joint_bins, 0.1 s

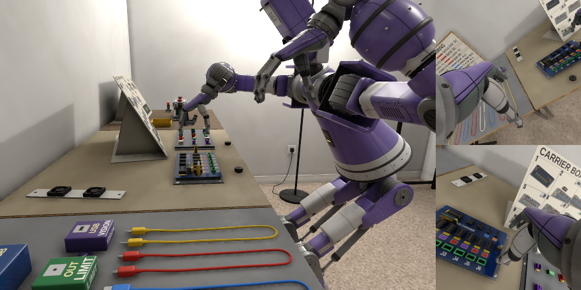R joints 126 33 -82 115 -119 86 -94, 532 -20 98, -4 16 -99, 100 -3 -5, 53, tips 15 1 124, 15 94 126, 6 44 74, -10 40 66. L joints 147 97 -61 127 100 -100 32, 348 367 260, 0 0 -100, -100 0 0, 96, tips 15 12 123, 21 -106 124, 4 -106 125, -13 -107 122. Torso joints 280. Base. Camera 565 965 317, -11 -96 -26, -99 12 1

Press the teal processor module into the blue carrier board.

130 112 126 117 126 132 130 103 128 132 128 128 124 128 128 128 128 128 128 128 128 128 128 128 128 128 128 255 128 128 128 128 128 128 128 128 128 128 128 128 128 128 128 128
